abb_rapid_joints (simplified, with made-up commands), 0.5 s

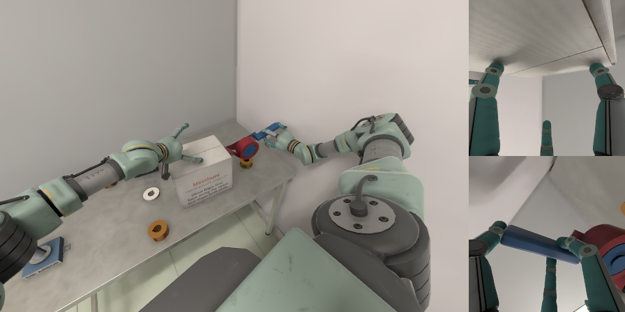R joints 59 81 -111 77 -69 -53 94, 513 -650 972, 99 -9 -11, 7 98 -20, 65, tips 0 -77 145, 20 15 149, -11 16 147. L joints 81 -4 -96 69 60 -34 -12, 612 -264 1032, 47 -70 -54, 57 71 -43, 142, tips 0 82 147, 72 -41 147, -71 -41 147. Torso joints 442. Base. Head -41 43. Camera 85 -60 1483, 55 -48 -69, -66 -75 0
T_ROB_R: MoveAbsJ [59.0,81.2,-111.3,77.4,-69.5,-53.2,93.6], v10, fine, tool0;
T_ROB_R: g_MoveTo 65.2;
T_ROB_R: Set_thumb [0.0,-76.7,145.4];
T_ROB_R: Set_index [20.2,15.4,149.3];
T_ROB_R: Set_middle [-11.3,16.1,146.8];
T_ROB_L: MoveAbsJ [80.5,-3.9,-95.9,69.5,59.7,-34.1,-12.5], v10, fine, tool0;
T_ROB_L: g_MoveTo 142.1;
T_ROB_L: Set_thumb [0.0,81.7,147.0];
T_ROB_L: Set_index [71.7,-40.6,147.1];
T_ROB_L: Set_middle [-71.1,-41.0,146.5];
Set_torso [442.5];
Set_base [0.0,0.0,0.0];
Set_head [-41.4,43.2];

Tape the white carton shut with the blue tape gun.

T_ROB_R: MoveAbsJ [62.8,85.5,-108.8,83.1,-72.0,-46.7,90.3], v80, fine, tool0;
T_ROB_R: g_MoveTo 50.1;
T_ROB_R: Set_thumb [1.0,-58.7,149.1];
T_ROB_R: Set_index [-18.1,4.5,126.3];
T_ROB_R: Set_middle [13.4,-1.9,128.8];
T_ROB_L: MoveAbsJ [79.8,-3.8,-96.3,68.7,60.1,-32.7,-13.8], v20, fine, tool0;
T_ROB_L: Set_thumb [0.0,87.5,143.8];
T_ROB_L: Set_index [79.7,-41.7,143.1];
Set_base [-0.1,-0.1,0.0];
